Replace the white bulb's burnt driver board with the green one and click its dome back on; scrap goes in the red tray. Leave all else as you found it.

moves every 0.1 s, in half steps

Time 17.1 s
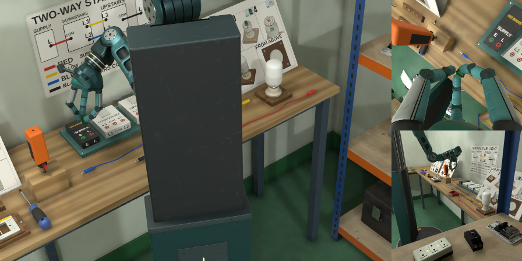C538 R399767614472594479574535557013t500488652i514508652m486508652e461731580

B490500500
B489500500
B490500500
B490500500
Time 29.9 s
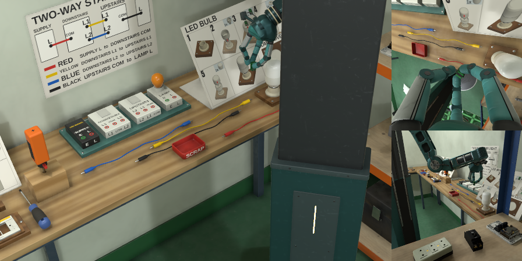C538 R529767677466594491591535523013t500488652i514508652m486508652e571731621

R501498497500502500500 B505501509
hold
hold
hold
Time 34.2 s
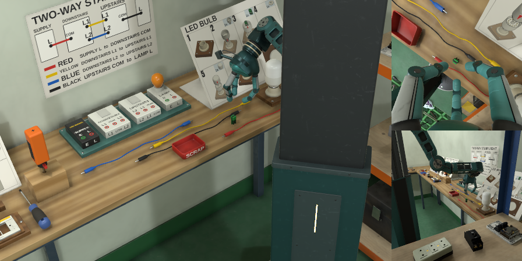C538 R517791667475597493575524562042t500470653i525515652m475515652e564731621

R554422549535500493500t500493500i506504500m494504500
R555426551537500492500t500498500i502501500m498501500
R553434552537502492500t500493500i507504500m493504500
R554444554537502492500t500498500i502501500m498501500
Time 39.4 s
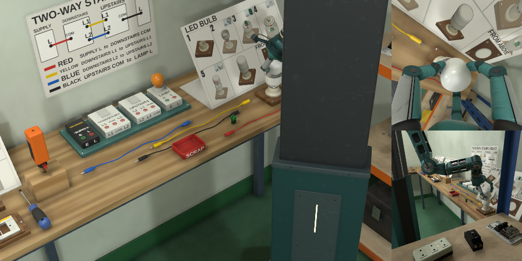C538 R551782699489584553576473559049t500467652i526515651m469518651e574734614

R551484534500512500500m531481484
R576514546500512500500m532480484
R586536550500514500500m532480484
R581550547500516500500i474486486m532480483
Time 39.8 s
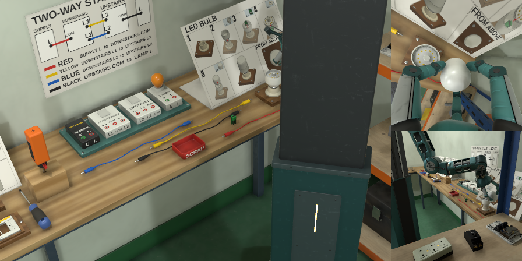C538 R565784708493584554582473551050t500466652i526515651m469518652e577732620

R565568537499516498500m532479483
R549580528501514497500m532479483
R533582518502512499500i474486487m532479483
R523574513500510500500i474486487m532479483
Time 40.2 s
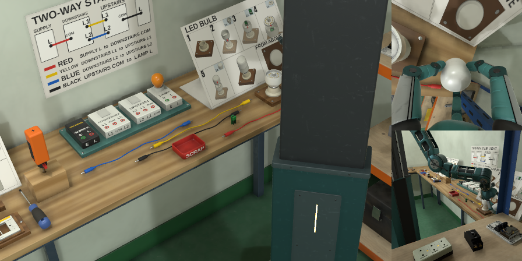C538 R576800715499584554586473543050t500466652i526515651m469518652e581728628

R513556508500508500500i474486487m532479483
R506538504i474486487m531479483
R502526499i474487487m531479483
R500518500t500520493i480490491m524483489
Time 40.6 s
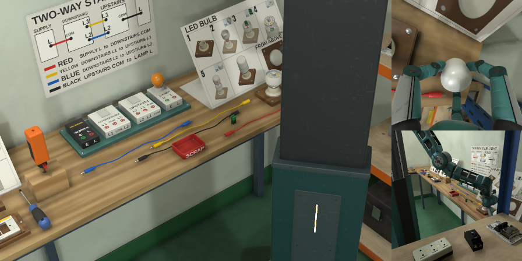C538 R578808716501584555588473540050t500466652i526515651m469518651e583725634

R499518498t500507498i493496498m509494498
Rt500499500i499500500m500500501
Rt500499500i500500499m499501501
Rt500498500i500500499m498501500
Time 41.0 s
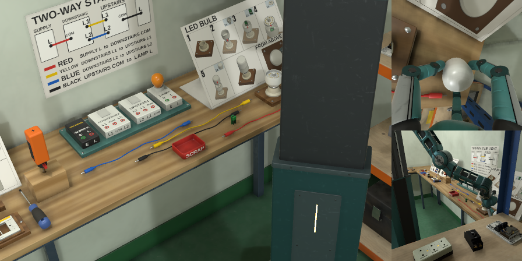C538 R579810716501584555588473539056t500465652i531518652m468519652e583724635

Rt500497500i498499499m498501500
Rt500494500i503502500m495503500
Rt500492500i507504500m494504500
Rt500494500i508505501m495503500
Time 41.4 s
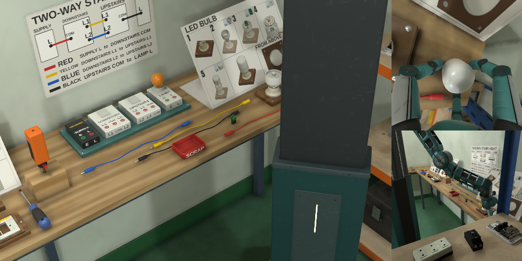C538 R578810716501584554588473540064t500459652i533519651m464521652e583724635

Ri505503501m498501500
Rt500499501
hold
hold
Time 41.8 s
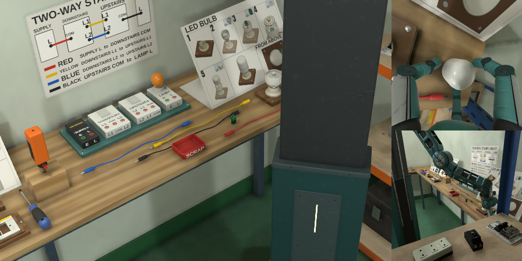C538 R578811716501584554588473540072t500455653i538522652m462522652e583724635

hold
hold
R500478500494504500500
R501452502488508502500
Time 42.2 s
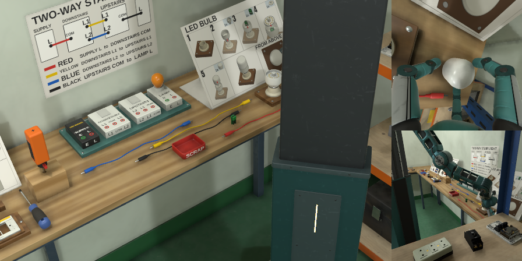C538 R578809716502585553588474539072t500455653i538522652m462522652e583725634

R496428499482514504500
R487416494477518506500t500503499i498499500m502499500
R470422485475518506500t500506499i496498500m504498500
R452434476475518506500t500508500i494496500m506496500
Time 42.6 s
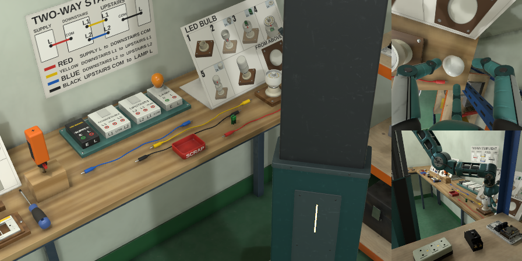C538 R575793714504592539593483532068t500458652i537521652m463521652e581726633

R436450466473518507500t500511500i490494500m510494500
R426458461475516506500t500503499i495497499m505497499
R424466460475516506500t500512497i484491495m516491495
R427472459475518506500t500503500i498499500m502499500
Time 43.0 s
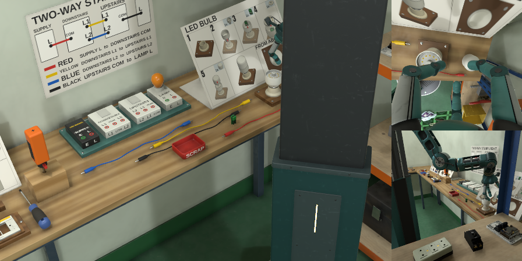C538 R561783706503598521597492522048t500467651i528516651m472516651e575727632

R439488468475518506500t500508501i495497501m504497501
R451508474475516506500t500508502i495497503m505497503
R472526486480514504500t500510501i492495501m508496501
R488536496486510502500t500504499i495497498m505497498
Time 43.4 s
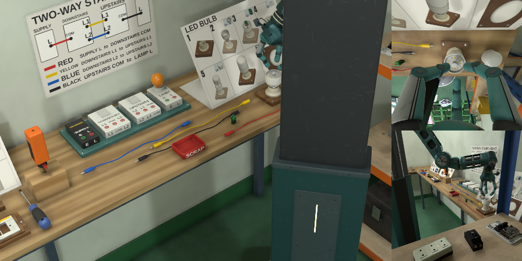C538 R550784699501600503599498511030t500478653i520512653m479512653e572726634

R497526499492506503500t500513495i484491492m516491492
Rt500501500i499500500m501500500
Rt500508497i491495496m509495496
Rt500495503i506503504m494503504
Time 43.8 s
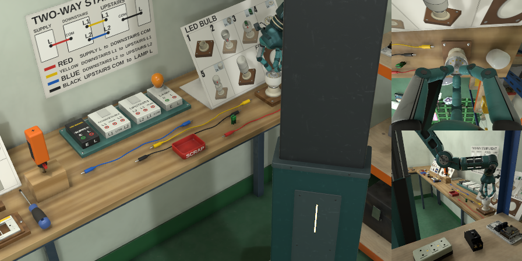C538 R550787699500600500600500508014t500484651i513507650m487508650e572725635

Rt500502499i497498499m502499499
Rt500508496i490494495m510494495
R500502500t500497501i503502502m497502502
R500510500
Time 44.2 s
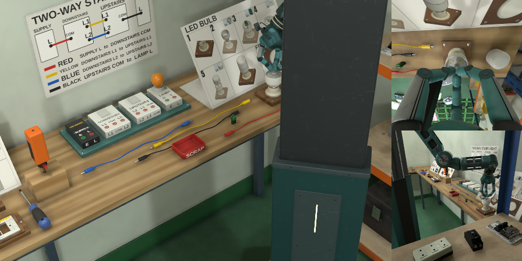C538 R550788699500600500600500508002t500489648i507504648m492505648e572725635

R499518498t500492504
R500518500
R498518501500498500500
hold
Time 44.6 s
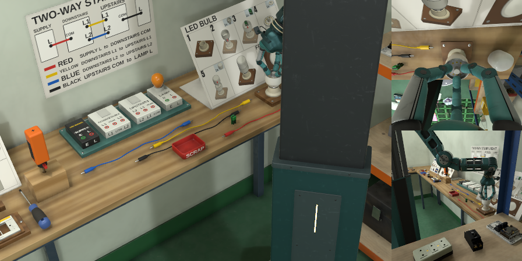C538 R550791699500600500600500509021t500481652i516509652m484509652e572724636

R500504500
hold
Rt500505500i496498500m503498500
hold
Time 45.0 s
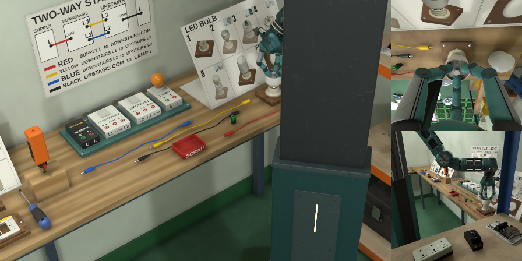C538 R550792699500600500600500509018t500483653i515508652m485509652e572724636

Rt500505500i496498500m504498500
Rt500505500i496498500m504498500
Rt500505500i496498500m504498500
Rt500501499i499499499m501499499
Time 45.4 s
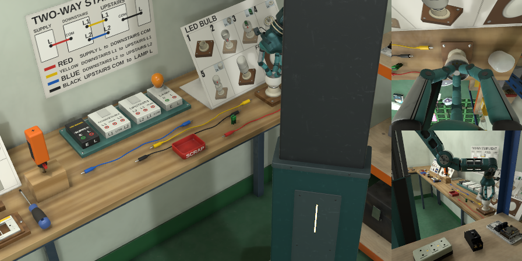C538 R549792699500600500600500509011t500487653i512507653m487507653e572724636

Rt500504497i494497496m505497497
Rt500507496i490494494m509495495
Rt500509496i489494494m511494494
hold
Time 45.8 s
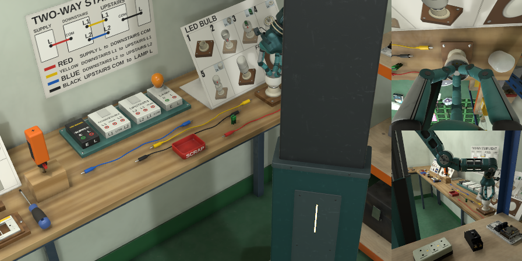C538 R550792699500600500600500509009t500488652i511506652m488507652e572724636

hold
hold
R500486500
R497470499
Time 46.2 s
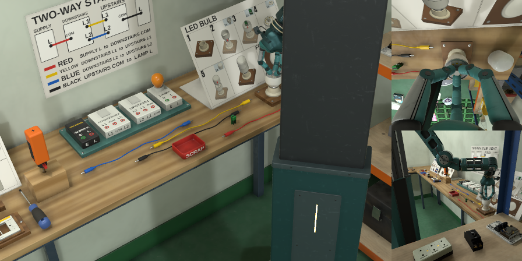C538 R550790699500600500600500509009t500488652i511506652m488507652e572725635

R490464489
R479466475
R462484454
R445502434
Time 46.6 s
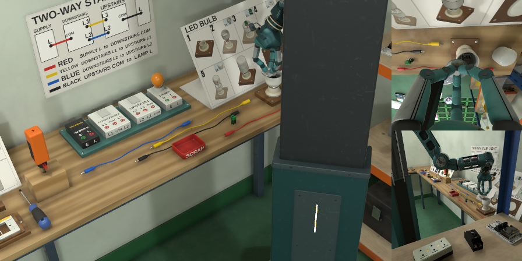C538 R543785692500600500600500509009t500488652i511506652m488507652e570728630

R435516425
R436526428
R453552446
R472578467
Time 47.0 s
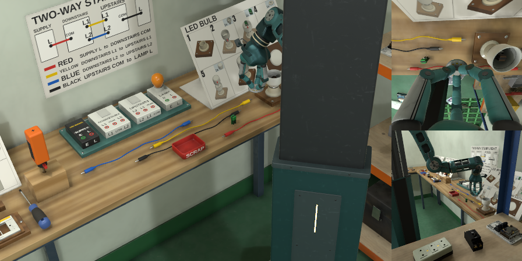C538 R532791680501600500600499509009t500488652i511506652m488507652e567733618

R488588483499500503500
R496584495
R501566502
R501544502
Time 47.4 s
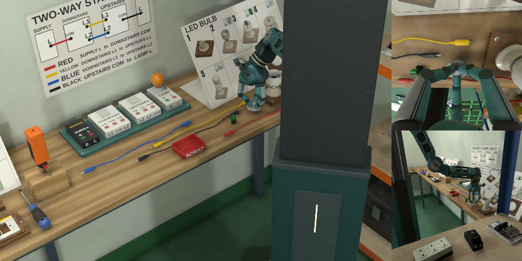C538 R531809678500600499600500509009t500488652i511506652m488507652e566732619

R500528500
R500520500t500506497i492496496m507496496
R500510500t500502499i497499499m503499499
Rt500499500i501500500m499500500
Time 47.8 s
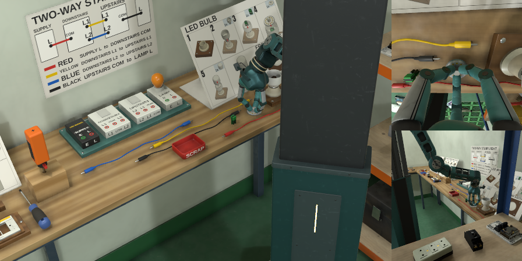C538 R531813678500600500600500509010t500487652i512507652m488507652e566732621

Rt500499500i501501500m499501500
Rt500498500i502501500m498501500
Rt500498500m498501500
Rt500494500i504502500m496503500
Ri504502500
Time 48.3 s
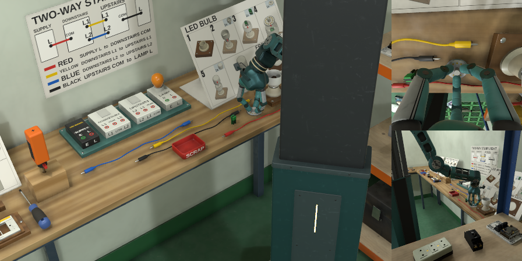C538 R531813678499600500600501509019t500482653i515509652m484509652e566732620

hold
hold
hold
hold
R500480500500494500500
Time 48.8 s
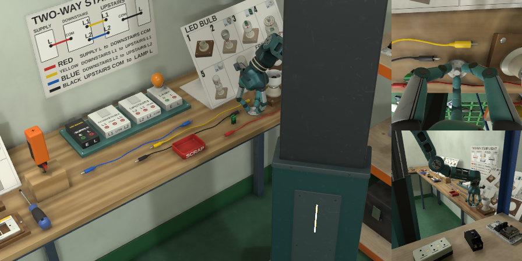C538 R531813678500600500600501510024t500480653i517510652m482510652e566732620

R500458500500488500500
R500434500500484500500
R501420502500478500500
R507412508500472500500
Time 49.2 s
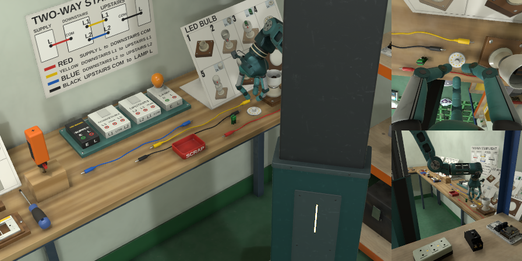C538 R531798678499600500597501524024t500480653i517510652m482510652e566732619

R517414520499470498500
R532432540499468498500
R546456556497468499500
R555480566498470501500
